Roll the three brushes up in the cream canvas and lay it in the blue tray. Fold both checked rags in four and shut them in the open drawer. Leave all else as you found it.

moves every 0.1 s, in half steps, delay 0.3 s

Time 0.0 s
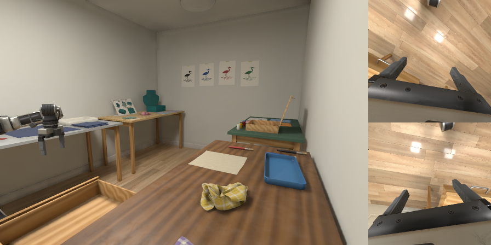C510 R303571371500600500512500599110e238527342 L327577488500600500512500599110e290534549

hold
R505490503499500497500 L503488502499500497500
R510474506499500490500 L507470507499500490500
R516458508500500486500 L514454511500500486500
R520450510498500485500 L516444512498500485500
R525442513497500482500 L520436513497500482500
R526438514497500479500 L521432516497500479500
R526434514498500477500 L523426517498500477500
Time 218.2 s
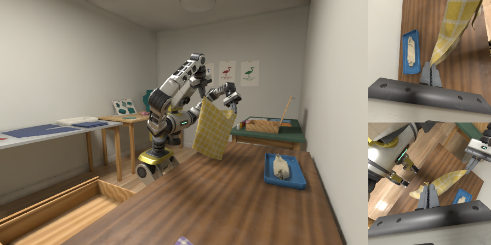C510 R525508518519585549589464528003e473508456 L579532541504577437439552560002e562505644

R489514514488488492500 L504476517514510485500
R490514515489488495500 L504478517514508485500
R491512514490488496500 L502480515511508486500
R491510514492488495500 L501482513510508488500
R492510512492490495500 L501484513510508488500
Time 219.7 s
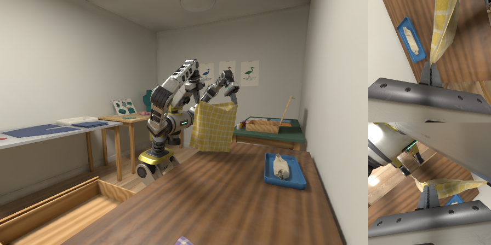C510 R519515525519592534575464556003e475506459 L582519550519588456466548581002e558499640

hold
hold
hold
hold
hold
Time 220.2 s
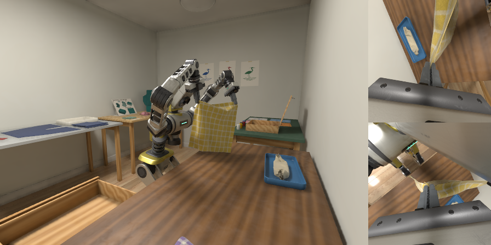C510 R519515525519592534575464556003e475506459 L582519550519588456466548581002e558499640

hold
R502510494498496499500 L504510493
R504520486496492500500 L510522485
R507528481493492500500 L511528479500498500500
R508530479493492500500 L511530479
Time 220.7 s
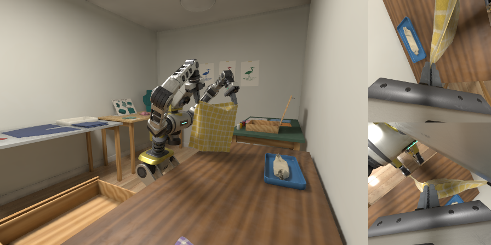C510 R519515525519592534575464556003e475506459 L582520550519588456466548581002e558499640

R508530477493490500500e496514488 L511530479
R510532473493490500500 L513532475498500499500
R512532470493490500500 L514534471
R511534467491490499500 L516534467497500501500e508502479
R514534464491490499500 L518534464496500500500
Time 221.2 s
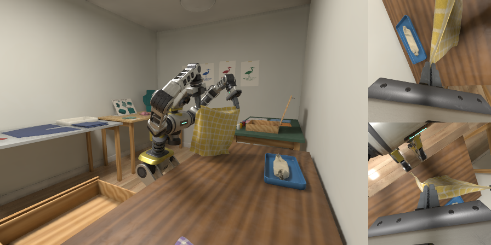C510 R521522520516594530570468563003e475510456 L585527545519588456465548581002e561500637

R515534462492490502500 L516532463
R517534461492488502500 L517532461498500499500
R517534459492488502500 L520532458497500498500
R517534459490488501500 L520534458497500498500
R519534460491490499500 L519536460497500498500
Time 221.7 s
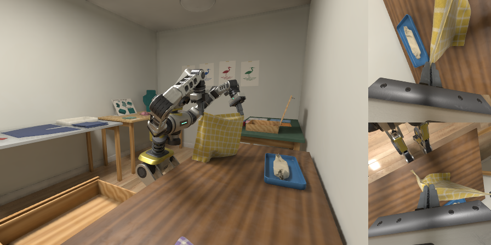C510 R525532511513596525564473572003e475516452 L589536535520587454465550580002e564501630

R517536459493490500500e492518490 L519534462
R517536459493490500500 L517534461497500498500
R516534460493490500500 L519534460
R515532462493492503500 L519534462497500498500e510508466
R516532463494492501500 L516532463
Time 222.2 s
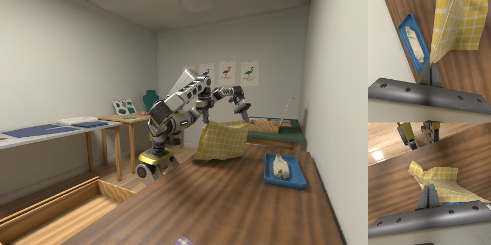C510 R529542499510598518555479581003e475522449 L594546524521585452466552578002e569504621

R515532465494492501500 L515530465498500499500
R514530466494494501500 L516530467497500501500
R513528468494494501500 L515528469496500500500
R514526471494494501500 L514526471497500498500
R513524473496494502500 L513524473
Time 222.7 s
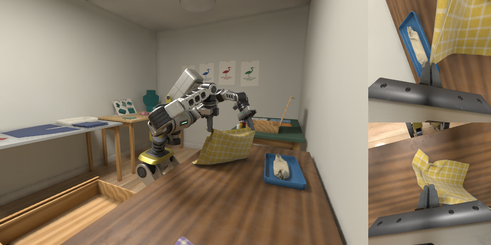C510 R534551489507599514548485586003e474527447 L599555513522584450467554577002e571507611

R511522476497494501500 L511522476498500499500
R508518479497496501500 L508518479
R505510489497498501500 L506510487
R502502497498498499500
hold
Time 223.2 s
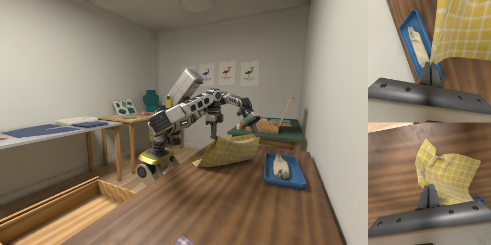C510 R537558481505599510544489589003e474531446 L603562505522583449467556576002e574511604

hold
hold
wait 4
R503502488499496502500 L503500495498498499500
R510504473499494502500 L505502489498496499500
R515506465497492501500 L508504484498494499500
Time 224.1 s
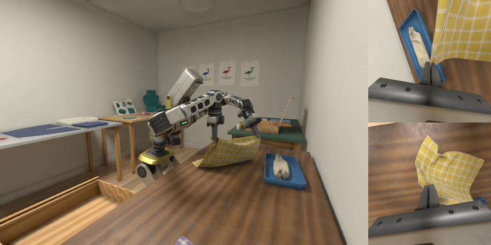C510 R538559479505599509542490590003e474532446 L603564504522583448467556576002e574512602

R517506461496488500500 L510504480497492498500
R519504460497488501500 L510506480497490498500
R521506456497488501500 L510506480497490498500e490496475
R518506457494488501500e508498503 L510504480498492496500
R517504459494490501500e508496503 L510502480498492496500
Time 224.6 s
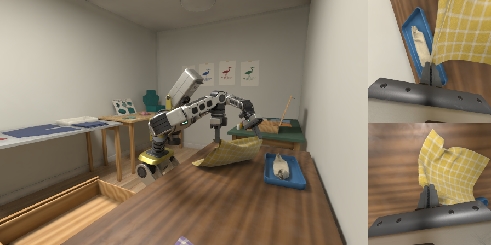C510 R541560472504600508536491593003e475533445 L605564500525581448464558573002e574513599

R515502465497490501500e508498503 L508502484498492499500
R514506471497492501500 L507504485498494499500
R508502484
hold
L502500501
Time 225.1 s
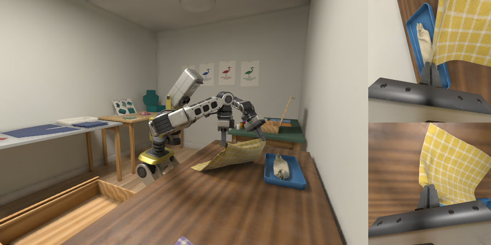C510 R546562461502600505526494596003e478533446 L607565495531580448459560569002e571512593

hold
hold
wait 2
R495506492 L490504505498494499500
R491512485499498502500 L478508512498490499500
R488516481497498501500 L471510515498490499500
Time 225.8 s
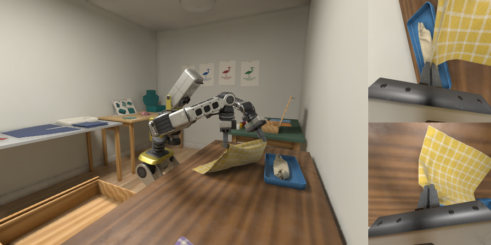C510 R547562459502600504525495597003e479533446 L608566494532579448459561568002e571513592

R487516483496498502500 L472512518497488501500
R486518484496498502500 L469512518497486498500
R487520487496498502500 L467514519497486498500
R487522494496498502500 L464516522498488499500
R486522503497498501500 L465518525498492499500e488482511
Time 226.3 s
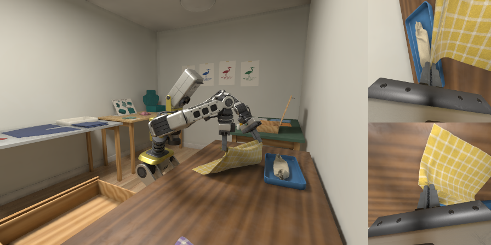C510 R544565455501600503524497597003e476534445 L602568497537578450454562563002e568507594

R479524515497498501500 L466520528497496498500e499492521
R471526527499498502500 L470520533497498498500e499490523
R466526535500498500500 L469520537497498498500e502492527
R461526539500498500500 L469524537497500498500e543536544
R462530537 L472526537498500496500e581592559
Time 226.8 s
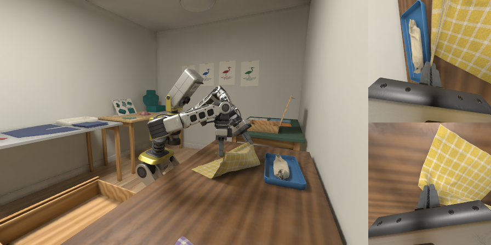C510 R540571455500600500522500598003e472537444 L593573504543576451450565557002e564501596

R466532535502498501500 L477526535498500496500e583616555
R468532532502498501500 L479526534497498498500e565616544
R469534530 L478528531495498497500e546608532
R473536528 L479532529e532598525
R472534525 L479532529498500496500e520588517
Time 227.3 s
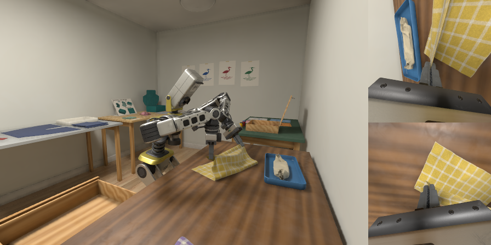C510 R531579465501600500520500598003e464541442 L584579514545573449452568555002e577516608

R474534522 L480530528498498496500e514574516
R475532520 L482528524e509560515
R478530519 L485528524e504552512
R479530518 L486526522e502546511
R481526514e494506501 L488524519e501538510
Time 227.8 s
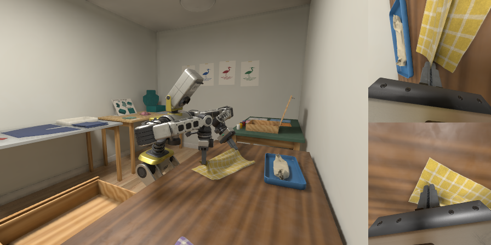C510 R523588473501600501519499598003e459544442 L578587522547570446453572552002e585541615

R484522511 L490520515e501528510
R490514505 L496512510e500518504
hold
L503502502
hold
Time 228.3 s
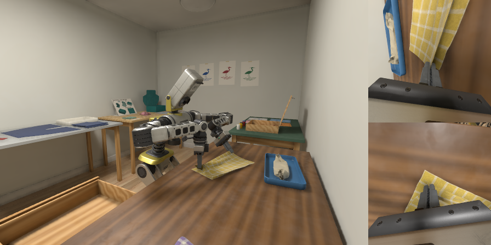C510 R519596478501600501519499598003e456546442 L573593527547570446453572551002e586553618

hold
R500500500500500500500 L500500500500500500500
hold
hold
hold
R500500500500500500500 L500500500500500500500
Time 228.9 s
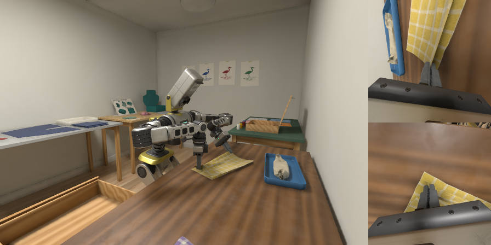C510 R518596479501600501519498598003e455546442 L573594527547569445453572551002e586554618

hold
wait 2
R500500500499500502531 L502502501500500500513
hold
R501500498500500500500
hold
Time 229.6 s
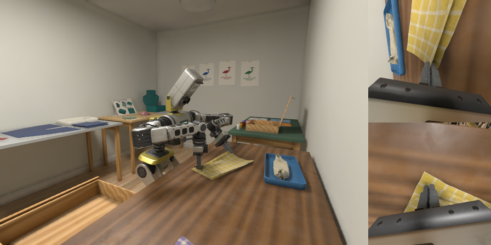C510 R519597479502600501519498598003e455546442 L572593527547569445453572551002e586554618

hold
hold
R501478498498502503500 L491488511504500500500
R501458498497506505500 L483474523506500499500e501494506
R504454500498508503500 L478468527503500499500e501502510
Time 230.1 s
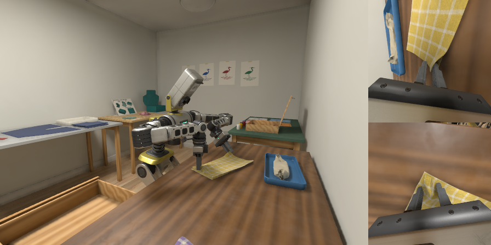C510 R519597479501600501519499598034e455546442 L573594527547569445453572551015e586554618

R508458503499506502500 L481470526501500503500e498510511
R509466501499508502500 L490472520498500511500e498518522
R510474504500510500500 L500476514494498520500e496524536
R513476506500510500500 L506480513490496527500e493518545
R513480506500512500500 L505484515489496529500
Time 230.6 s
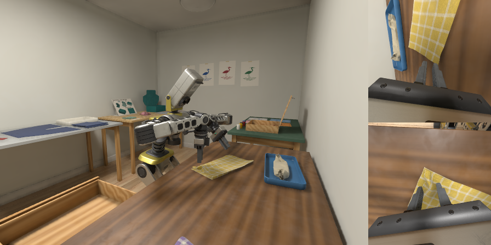C510 R520586479499600500525501597034e459543442 L568587533546571446452570552015e586554620

R516482505500512500500 L505484515488498530500
R516482505500512500500 L505484515487498532500
R516484508500512500500 L505484518487496532500
R519486507500512500500 L505484518487496532500
R521488508500512500500 L506484516487498532500
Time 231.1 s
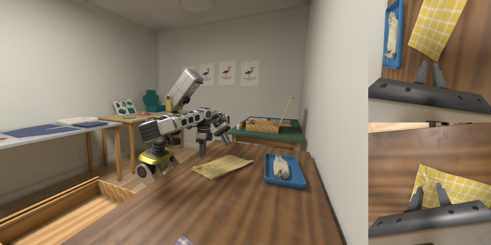C510 R523580480499600500535501594034e464540442 L569581537528575440433560545015e583558632

R521488511500514500500 L505486518487498532500
R521488511500512500500 L505486518487496532500
R524490511500512500500 L505484515487496532500
R526490512498512499500 L506484516487496532500
R527490513498512499500 L506482516487498532500
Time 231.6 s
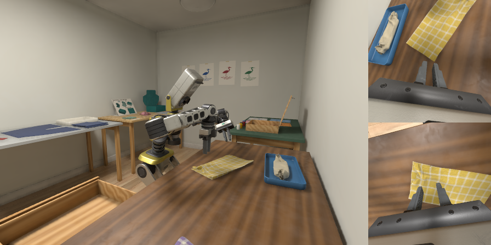C510 R529576483498600500546501589034e470537444 L571577542506573432416541536015e578560646

R529490514500514500500 L506480516488502530500
R531492515500516500500 L505480515490506527500
R533492519500518500500 L505480515492512523500
R537492521500520500500 L506478513493518519500
R540494523500520500500e538482519 L507478511494518517500
